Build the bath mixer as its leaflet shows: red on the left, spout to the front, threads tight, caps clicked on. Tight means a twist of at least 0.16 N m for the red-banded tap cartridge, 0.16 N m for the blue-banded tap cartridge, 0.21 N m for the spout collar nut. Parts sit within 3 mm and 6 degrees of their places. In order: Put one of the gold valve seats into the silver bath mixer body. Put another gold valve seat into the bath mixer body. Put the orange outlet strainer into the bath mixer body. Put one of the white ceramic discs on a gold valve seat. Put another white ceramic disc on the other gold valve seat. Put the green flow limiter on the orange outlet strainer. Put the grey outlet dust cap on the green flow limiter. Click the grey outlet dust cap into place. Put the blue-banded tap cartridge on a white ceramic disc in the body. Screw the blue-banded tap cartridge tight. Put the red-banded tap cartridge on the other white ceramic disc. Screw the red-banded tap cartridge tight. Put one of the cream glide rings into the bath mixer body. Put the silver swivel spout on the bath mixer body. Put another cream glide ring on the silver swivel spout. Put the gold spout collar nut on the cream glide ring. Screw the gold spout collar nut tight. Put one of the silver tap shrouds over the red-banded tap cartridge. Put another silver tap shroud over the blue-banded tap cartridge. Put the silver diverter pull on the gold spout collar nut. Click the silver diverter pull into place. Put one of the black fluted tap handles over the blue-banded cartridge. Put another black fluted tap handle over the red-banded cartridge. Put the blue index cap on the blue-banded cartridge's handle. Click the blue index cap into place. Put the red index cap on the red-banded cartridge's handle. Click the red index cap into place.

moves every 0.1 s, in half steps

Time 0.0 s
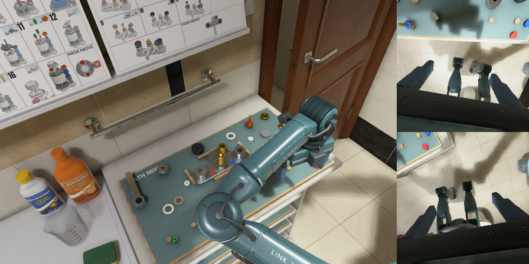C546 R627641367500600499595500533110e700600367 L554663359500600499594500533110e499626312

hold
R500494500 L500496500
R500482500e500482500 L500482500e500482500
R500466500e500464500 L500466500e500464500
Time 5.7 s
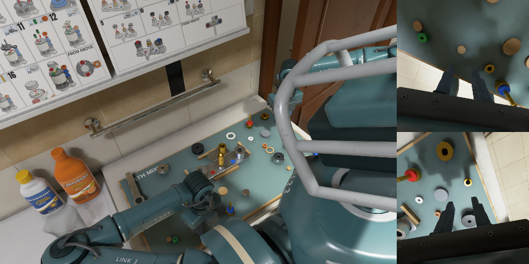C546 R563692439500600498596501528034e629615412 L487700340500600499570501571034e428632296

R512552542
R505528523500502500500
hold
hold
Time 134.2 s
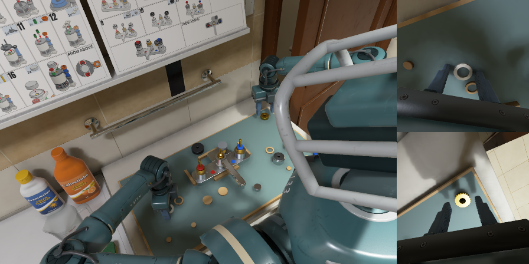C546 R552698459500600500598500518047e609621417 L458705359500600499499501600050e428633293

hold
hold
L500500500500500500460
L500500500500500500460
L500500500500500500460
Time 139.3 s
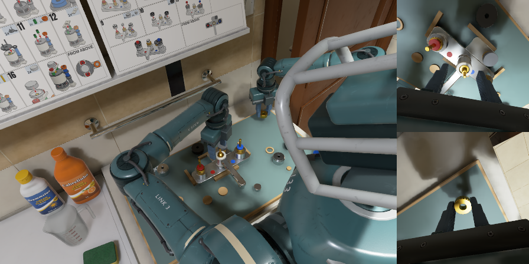C546 R548696455500600500598500518030e609620417 L499681398500600500556500583056e452625339

R443442432e482458497 L418476483500508500500e457482458
R440446427 L407492483500508500500
R441452426 L404504483500508500500
R439456425 L403514481498506501500
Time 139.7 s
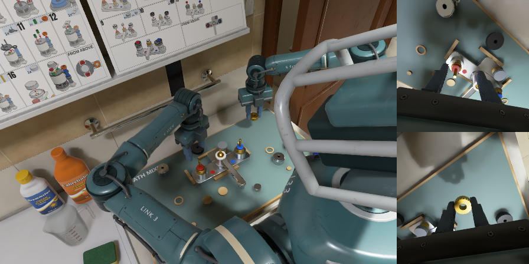C546 R536684439500600500598500518030e604612416 L480678394500600500561500579056e442623329

R437458424 L403518481498506501500
R437462424 L403522481500508500500
R436466422e449474490 L404524480500508500500
R435470420e442474487 L408522482500508500500
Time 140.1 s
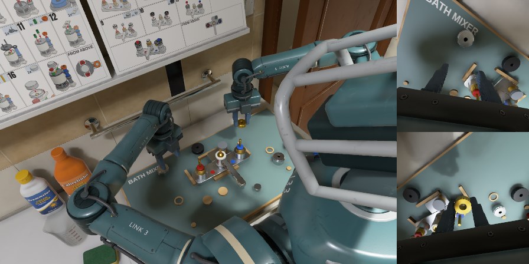C546 R522676422500600500598500518030e594606415 L458683389500600499565500576056e435625318

R435476420e438480485 L422518485
R436484422 L443514489500504500500
R439500425 L471508495
R445516435
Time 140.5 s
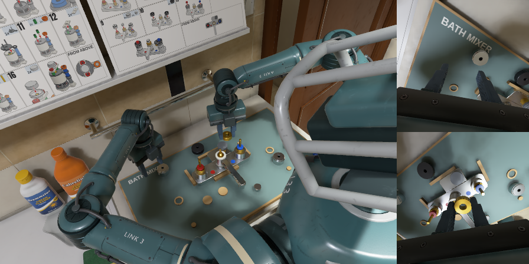C546 R508672405501600500598499518030e580603411 L446686387501600499568500574056e433627313

R465534460
R488542484
R498528497
hold
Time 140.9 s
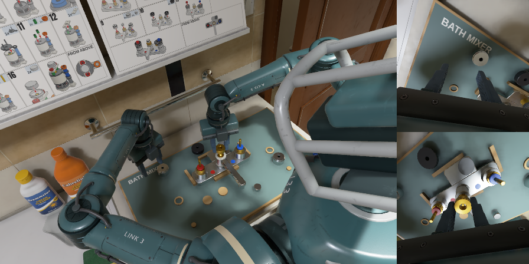C546 R503680400500600500598500518030e574607410 L446686387501600499568500574056e433627313

R500500500
hold
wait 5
R500504500
R500508500500502500500
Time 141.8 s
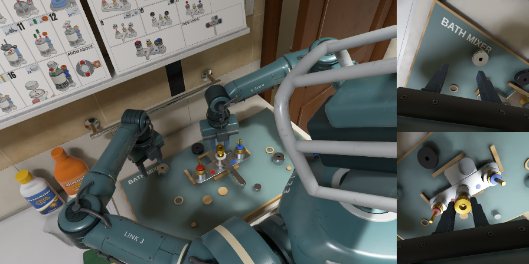C546 R503680400500600500598500518030e574607410 L446686387501600499568500574056e433626313

R500510500500514500500
R500510500500526500500
R500510500500532500500
R500510500500536500500e496496498
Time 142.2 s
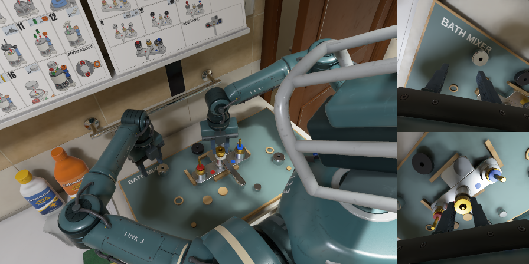C546 R503682400501600500600499502030e574608410 L446686387501600499568500574056e433626313

R500508500500538500500e498490497
R500506500500534500500e499496498
R500502500500520500500
L501500502
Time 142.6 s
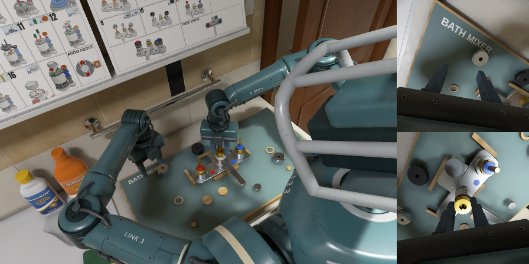C546 R503684400501600500598499479030e573607409 L446686387501600499568500574056e433626313

hold
hold
R500502500500546500500
R500502500500590500500
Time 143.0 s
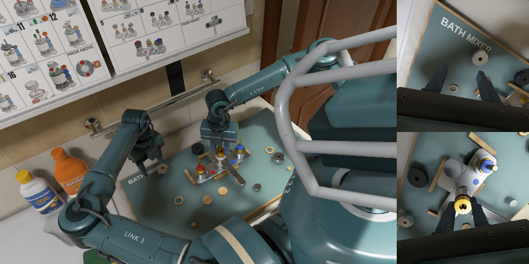C546 R503684400501600500594499465030e573607409 L446686387501600499568500574056e433626313

R500502500500606500500
R500502500500608500500e493482493
R498502501500608500500 L500500500
R499502503500608500500
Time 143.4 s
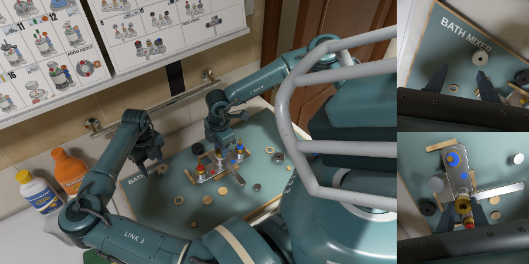C546 R503684399501600499540499408030e572603408 L446686387501600499568500574056e433626313

R499502503502608499500
R499502503502608499500e491480489
R499502503501608502500
R499502506503608501500
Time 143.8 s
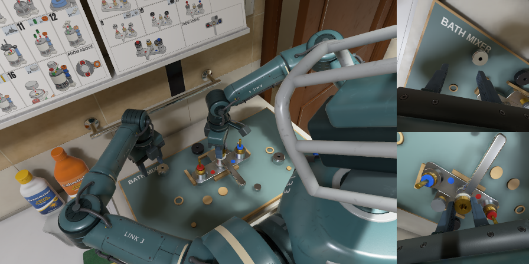C546 R503684399500600499461499408030e571599406 L446686387501600499568500574056e433626313

R499502506502608499500e488476484
R499502506502608499500
R502504506502608499500
R502504506502608499500
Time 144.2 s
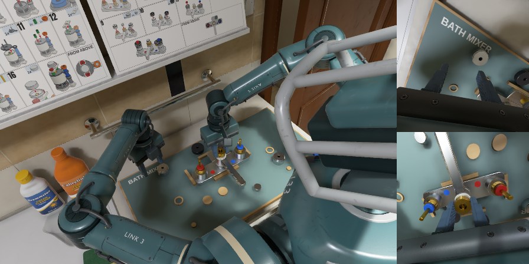C546 R503684399500600499406500465030e569595403 L446686387501600499568500574056e433626313

R502504506502610499500
R502504506502610499500e491488489
R503504508502608499500e494494494
R503504508502608499500e499498498
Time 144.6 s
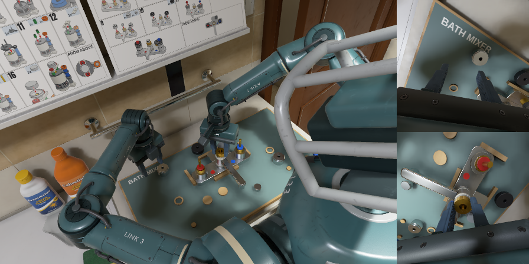C546 R503684399500600499411500545030e568591401 L446686387501600499568500574056e433626313

R504504507502608499500e494494494
R504504507502600499500
R504504507501562497500
R504504507501524497500
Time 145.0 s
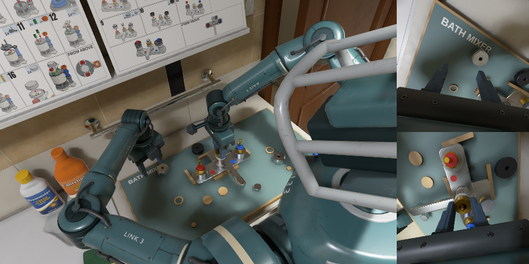C546 R503684399500600499458501591030e566589399 L446686387501600499568500574056e433626313

hold
hold
R506504506502500499511
hold
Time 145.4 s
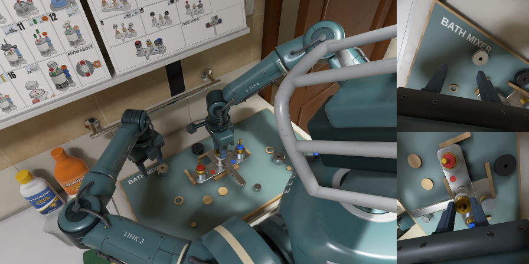C546 R503684399500600500460500592031e566589399 L446686387501600499568500574056e433626313

hold
R500500500
R499500498499490498500
R499500498499454498500
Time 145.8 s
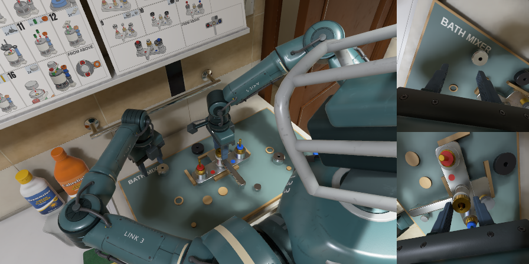C546 R503684400501600500458501591041e566590399 L446686387501600499568500574056e433626313

R500498500500414500500
R500498500500396500500
R500500500500392500500
R498500501500392500500
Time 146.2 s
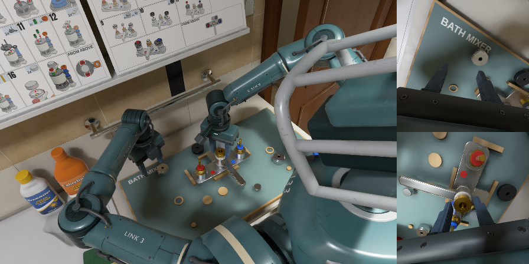C546 R503684400501600500409501540041e569594403 L446686387501600499568500574056e433626313

R500500500500392500500
R499500498500392500500
R499500498500392500500
R500500500500394500500
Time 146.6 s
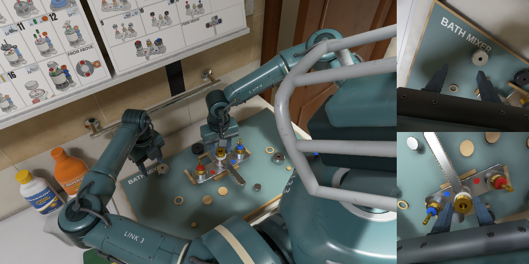C546 R503684400500600500408500461041e571599406 L446686387501600499568500574056e433626313

R500500500499392498500
R500500500499392498500e504516507
R500500500500392500500
R500500500500392500500
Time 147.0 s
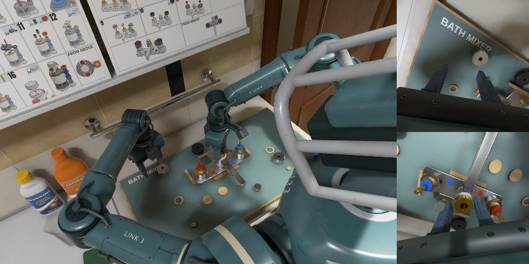C546 R503684400501600500465500406041e572603408 L446686387501600499568500574056e433626313

R500500500500392500500
R500500500500394500500
R500500500500392500500
R499500498499392498500e502512503
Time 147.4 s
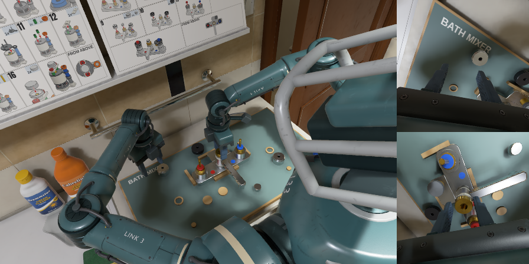C546 R503684400500600500544500410041e574607410 L446686387501600499568500574056e433626313

R500500500499392498500
R497500499498392501500
R500500500500392500500
R500500500500394500500e501506502
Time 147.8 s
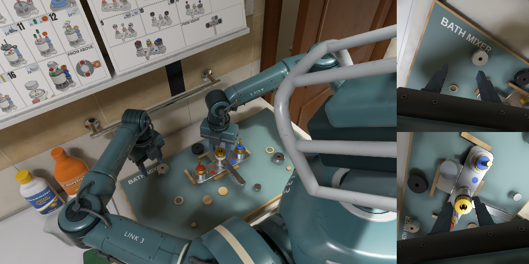C546 R503684400500600500596500471041e574610410 L446686387501600499568500574056e433626313

R500500500500392500500
R500500500500392500500
R500500500500392500500
R500500500500392500500
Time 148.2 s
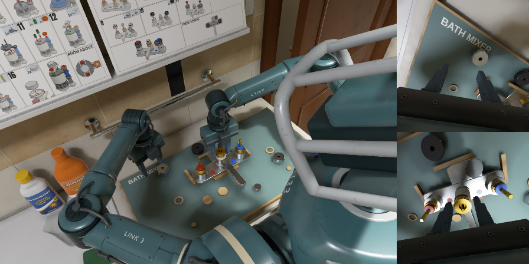C546 R503684400500600500587500550041e575612411 L446686387501600499568500574056e433626313

R500500500500392500500
R500500500500392500500
R500500500502400499500e500502500
R500500500502438499500
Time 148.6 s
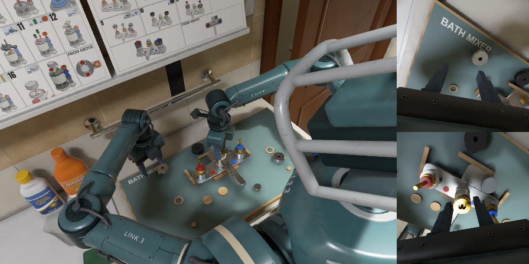C546 R503684400500600500526500597041e575614411 L446686387501600499568500574056e433626313

R499498498500478500500
hold
R500500500
R500500500500500500460
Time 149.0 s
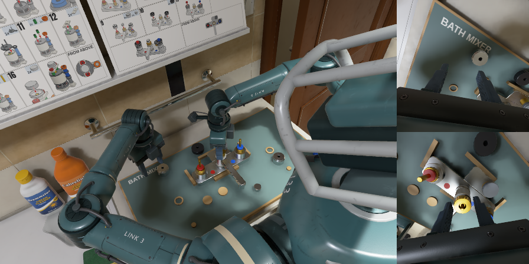C546 R503684400500600500516500599041e575614411 L446686387501600499568500574056e433626313

hold
hold
hold
R499500503500508500500
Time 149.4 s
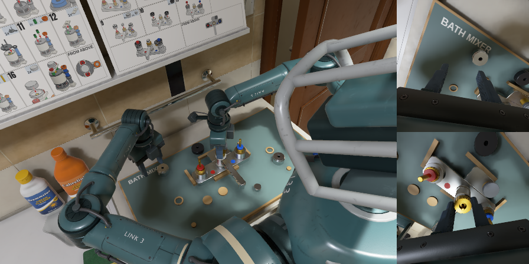C546 R503684399500600500516500599031e575614411 L446686387501600499568500574056e433626313

R499500503500546500500
R499500503500586500500
R501502502500604500500
R501502502500608500500e498484497
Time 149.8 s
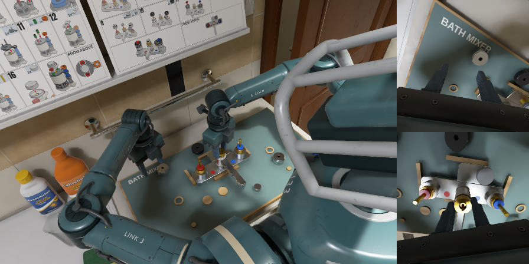C546 R503684400500600500571500570031e575614411 L446686387501600499568500574056e433626313

R501502502500608500500
R501500502500608500500
R501500502500608500500 L500500500
R501502502500606500500
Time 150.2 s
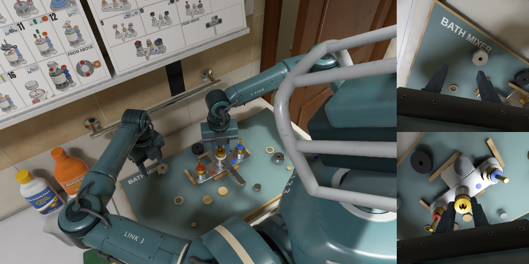C546 R503684400500600500600500496030e574611411 L446686387501600499568500574056e433626313

R501502502500608500500
R501502502500608500500e494482494
R499502503500608500500
R499502503500606500500
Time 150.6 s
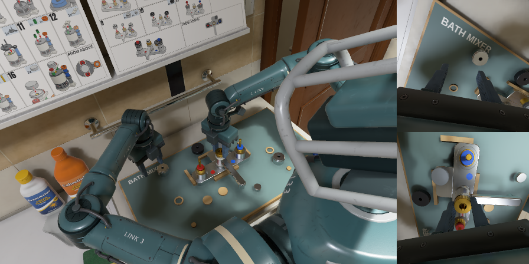C546 R503684399500600500566500425030e574608410 L446686387501600499568500574056e433626313

R499502503500608500500
R499502503500608500500
R499502503500608500500
R499502503500606500500e495478492
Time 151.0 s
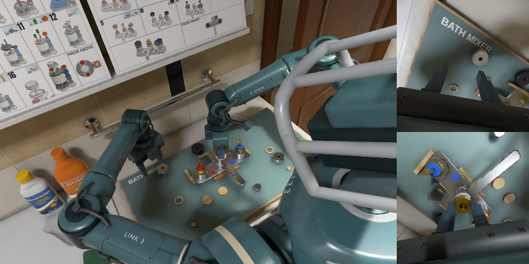C546 R503684399500600500491500400030e573606409 L446686387501600499568500574056e433626313

R499502503500608500500
R500502504500608500500
R500502504500606500500
R500502504502608499500
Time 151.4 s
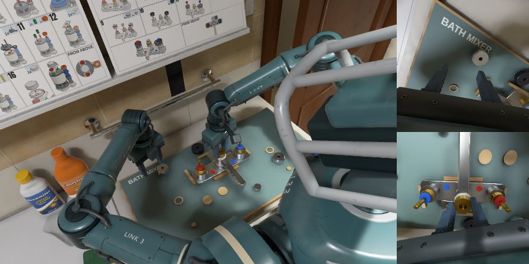C546 R503684399500600499422500438030e572601407 L446686387501600499568500574056e433626313

R500502504502608499500
R500502504502608499500
R500502504502608499500
R502502506502608499500e489474483
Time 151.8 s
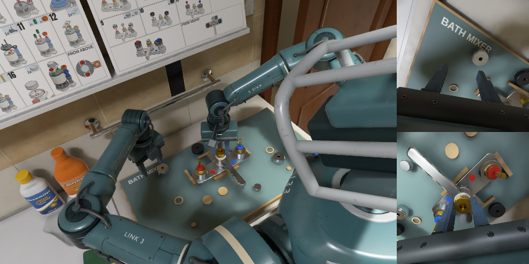C546 R503684399500600499401500514030e570598405 L446686387501600499568500574056e433626313

R503502505502606499500
R503502505502606499500
R503502505502608499500
R503502505502602499500
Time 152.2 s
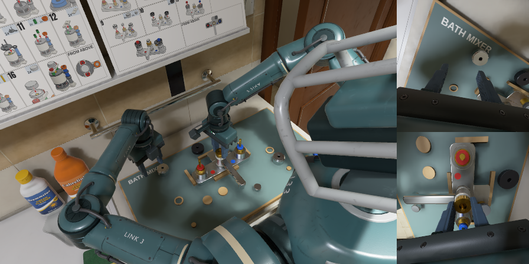C546 R503684399500600499442500581030e568592401 L446686387501600499568500574056e433626313

R503502505502562499500
R503502505502522499500
hold
hold
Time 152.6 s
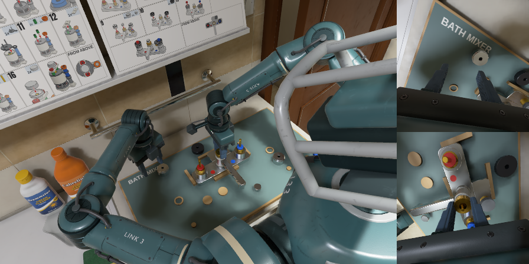C546 R503684399500600499458500591030e567591400 L446686387501600499568500574056e433626313

R503502505502500499511
hold
hold
hold
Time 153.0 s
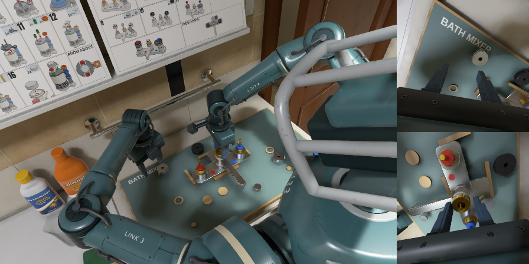C546 R503684400500600500458500591041e567591400 L446686387501600499568500574056e433626313

R499500498500492500500
R500500500500454500500
R500500500499414498500
R500500500499396498500
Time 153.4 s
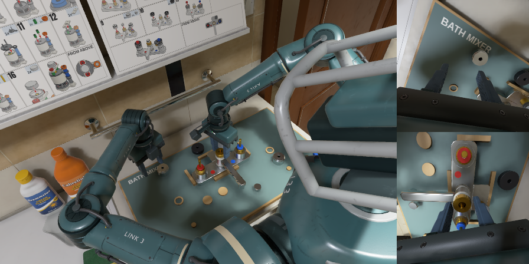C546 R503684400501600500423501564041e568593401 L446686387501600499568500574056e433626313

R499500498500392500500
R499500498498392501500
R500500500500392500500
R500500500500392500500
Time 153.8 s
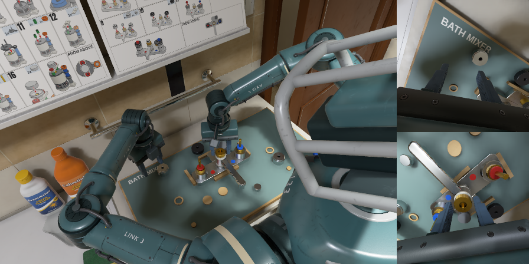C546 R503684400500600500401500488041e571598405 L446686387501600499568500574056e433626313

R499500498500394500500e505516508
R500500500500394500500
R500500500500392500500
R500500500499392498500
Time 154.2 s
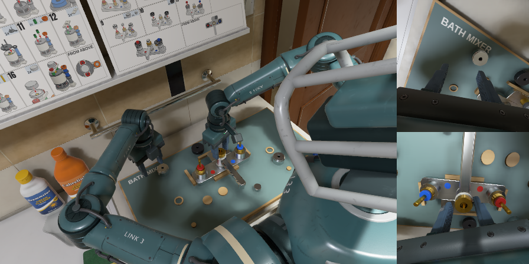C546 R503684400500600500440500420041e572602407 L446686387501600499568500574056e433627313

R500500500500392500500
R500500500500392500500e506510506
R500502500500392500500
R499500498500392500500
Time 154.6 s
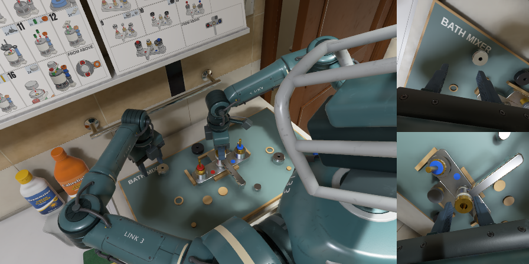C546 R503684400500600500518500402041e573605409 L446686387501600499568500574056e433626313

R500500500500394500500
R500500500500392500500
R500500500500392500500
R500500500500392500500
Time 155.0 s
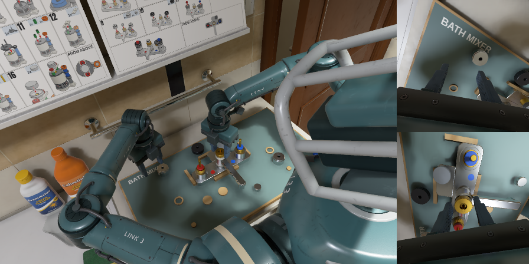C546 R503684400500600500584500445041e574609410 L446686387501600499568500574056e433626313

R500500500499392498500e501508502
R500500500500392500500
R500500500500394500500
R500500500500394500500
